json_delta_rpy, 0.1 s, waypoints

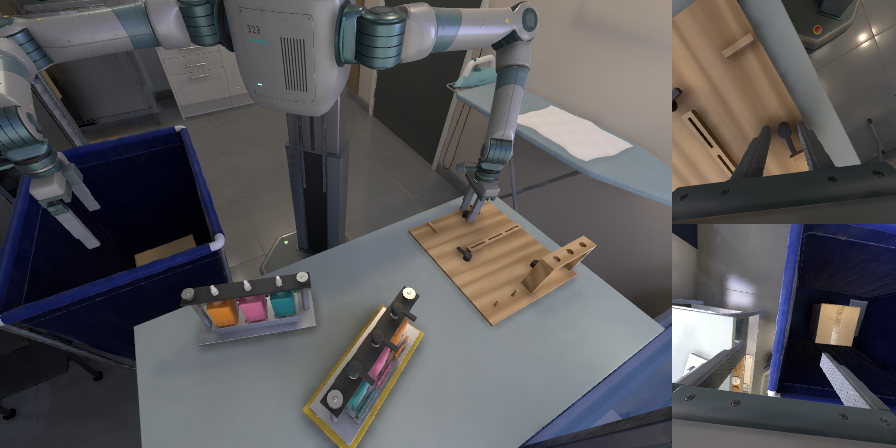R 565 -340 230, 0 0 -100, -70 -71 0, 128. L 4 606 23, 0 0 -100, -92 -39 0, 46. Base. Camera 865 381 789, -64 -20 -74, -30 95 1

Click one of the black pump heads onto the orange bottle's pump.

{"right": {"position": {"x": 0.0, "y": -0.7, "z": -0.2}}, "left": {"position": {"x": -0.5, "y": -0.9, "z": -0.9}, "rotation": {"roll": -0.2, "pitch": -0.2, "yaw": 0.0}, "grip": 0.10}, "base": {"forward": 0.1, "left": -0.1, "turn_left": 0.0}}
